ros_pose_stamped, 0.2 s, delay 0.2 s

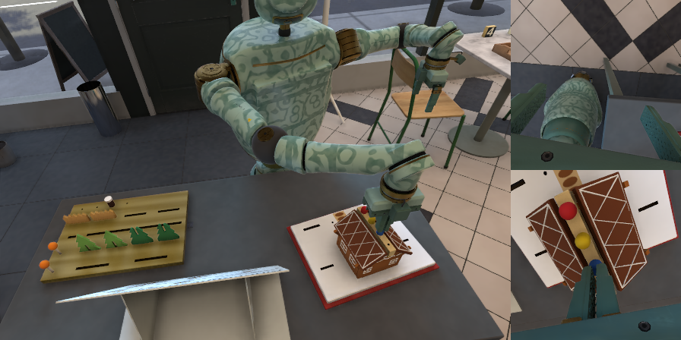R 614 -42 161, 1 0 -100, 34 94 0, 4. L 297 433 200, 0 0 -100, 88 -48 0, 110. Base. Camera 869 -467 763, -67 28 -69, 45 89 -7
right_pose: {position: {x: 0.6143, y: -0.0420, z: 0.1611}, orientation: {x: 0.170, y: 0.985, z: 0.000, w: 0.003}}
right_gripper: {position: 0.0041}
left_pose: {position: {x: 0.2970, y: 0.4332, z: 0.1999}, orientation: {x: -0.860, y: -0.510, z: 0.002, w: 0.000}}
left_gripper: {position: 0.1100}
base: {forward: 0.0000, left: 0.0000, turn_left: 0.000}

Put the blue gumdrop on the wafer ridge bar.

right_pose: {position: {x: 0.6038, y: -0.0556, z: 0.1908}, orientation: {x: 0.198, y: 0.980, z: -0.001, w: 0.002}}
right_gripper: {position: 0.0070}
left_pose: {position: {x: 0.2978, y: 0.4330, z: 0.1999}, orientation: {x: -0.860, y: -0.510, z: 0.002, w: 0.001}}
base: {forward: -0.0001, left: 0.0000, turn_left: 0.000}
